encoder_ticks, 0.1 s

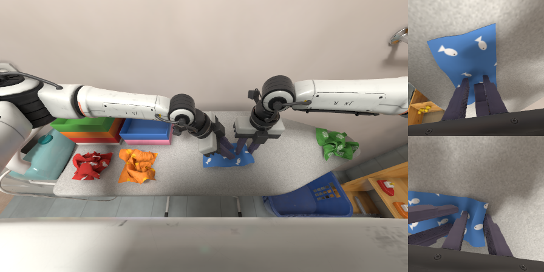R joints 91 43 -102 117 -94 77 -106, 389 -149 893, 0 4 -100, 0 -100 -4, 35. L joints 83 23 -101 107 -97 44 -6, 384 -96 898, 1 -58 -82, 100 0 1, 30. Torso joints 385. Base. Head 0 55. Camera 141 0 1343, 58 0 -82, 0 -100 0
3080,2537,886,3377,977,2925,840,35,2995,2309,898,3266,941,2545,1981,30,385,0,0,2048,2049,2673

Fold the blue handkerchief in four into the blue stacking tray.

3075,2532,888,3375,975,2920,844,25,2993,2306,897,3262,944,2545,1978,30,384,0,0,2048,2048,2672
